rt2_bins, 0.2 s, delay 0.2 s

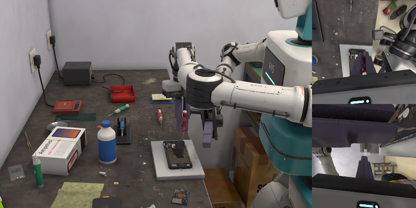R 311 -2 86, 15 99 -6, -16 -3 -99, 0. L 382 -126 75, -3 8 -100, -94 -35 0, 11. Base. Camera 432 973 646, 3 -91 -41, -100 -4 1

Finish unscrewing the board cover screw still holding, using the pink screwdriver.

0 128 128 128 128 128 128 255 128 128 127 128 128 128 255 128 128 128
